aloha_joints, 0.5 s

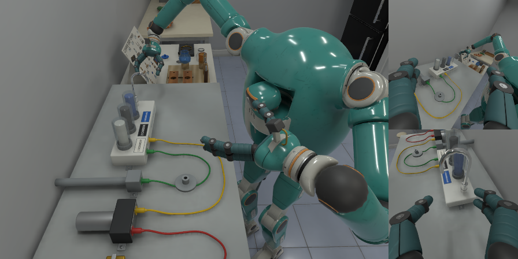R joints 34 125 -88 87 24 69 138, 276 -590 987, 58 55 -61, 70 -72 2, 79, tips 0 -49 146, 12 48 147, -12 47 147. L joints 47 43 10 104 -58 79 -113, 437 149 1205, 2 -100 -7, -97 -3 25, 126, tips 0 75 145, 12 -74 147, -12 -74 147. Torso joints 472. Base. Camera 767 467 1554, -45 -64 -63, -81 59 -2
[0.814, 0.755, 0.170, 1.814, -1.010, 1.387, -1.977, 1.00, 0.000, 0.075, 0.145, 0.012, -0.074, 0.147, -0.012, -0.074, 0.147, 0.596, 2.179, -1.539, 1.513, 0.423, 1.198, 2.400, 0.63, 0.000, -0.049, 0.146, 0.012, 0.048, 0.147, -0.012, 0.047, 0.147, 0.472, 0.000, 0.000, 0.000]

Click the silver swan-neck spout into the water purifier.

done
